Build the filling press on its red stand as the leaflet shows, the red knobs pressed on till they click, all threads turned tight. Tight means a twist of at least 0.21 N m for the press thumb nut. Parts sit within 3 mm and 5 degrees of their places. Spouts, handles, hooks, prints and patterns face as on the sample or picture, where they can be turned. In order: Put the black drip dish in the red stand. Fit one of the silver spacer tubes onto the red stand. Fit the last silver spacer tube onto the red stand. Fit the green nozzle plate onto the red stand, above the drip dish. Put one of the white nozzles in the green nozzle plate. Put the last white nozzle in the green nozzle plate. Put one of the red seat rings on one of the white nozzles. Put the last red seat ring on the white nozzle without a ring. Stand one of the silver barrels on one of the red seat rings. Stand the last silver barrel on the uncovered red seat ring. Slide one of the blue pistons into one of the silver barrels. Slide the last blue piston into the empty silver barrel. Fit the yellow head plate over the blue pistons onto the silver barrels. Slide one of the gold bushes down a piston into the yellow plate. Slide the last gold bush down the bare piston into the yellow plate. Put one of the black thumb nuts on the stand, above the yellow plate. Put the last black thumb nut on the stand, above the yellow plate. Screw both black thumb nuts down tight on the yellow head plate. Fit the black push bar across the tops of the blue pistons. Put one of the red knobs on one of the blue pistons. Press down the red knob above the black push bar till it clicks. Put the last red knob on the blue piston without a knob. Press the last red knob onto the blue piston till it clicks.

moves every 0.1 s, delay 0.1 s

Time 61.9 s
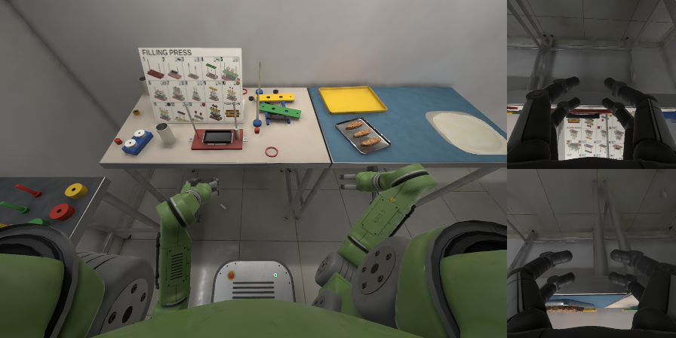C556 R601649334500587550400500499050t518467632i518533632m482533632r482467632e558634252 L456643327500571571400500499036t518526647i518474647m482474646r482526647e450642219

R500520500e500521500 L500521500e500521500
R500521500e500521500 L500521499e500521499
R500521499e500521500 L500520499e500521500
R500521499e500522500 L499521499e500521500
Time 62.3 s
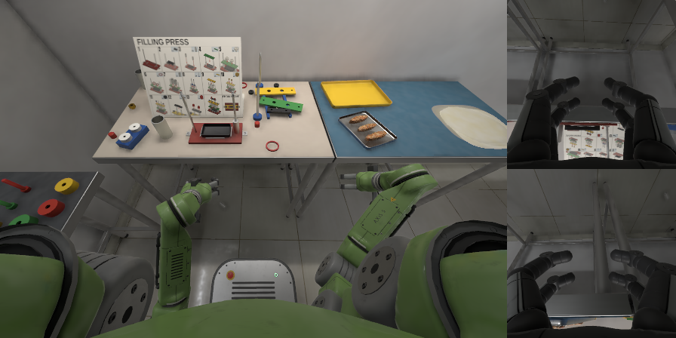C556 R601649334500587550400500499050t518467632i518533632m482533632r482467632e558634252 L456644327500571571400500499036t518526647i518474647m482474646r482526647e449641219

R500520499e500521500 L499520500e500521501
R499520499e500521500 L500520500e500521500
R499521500e500521500 L500521500e500521500
R500521500e500521500 L500521499e500521500
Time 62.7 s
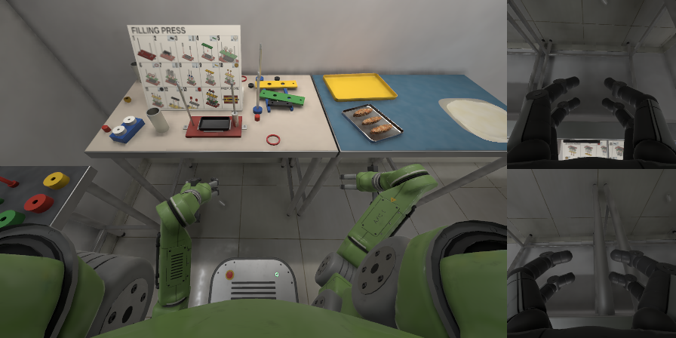C556 R601649334500587550400500499050t518467632i518533632m482533632r482467632e558634252 L456643328500571571400500499036t518526647i518474647m482474646r482526647e450641219

R500520499e500520500 L500520499e500521500
R500519499e500520500 L500519499e500521500
R500520500e500521500 L499520500e500521500
R500520500e500521500 L499521500e500520500
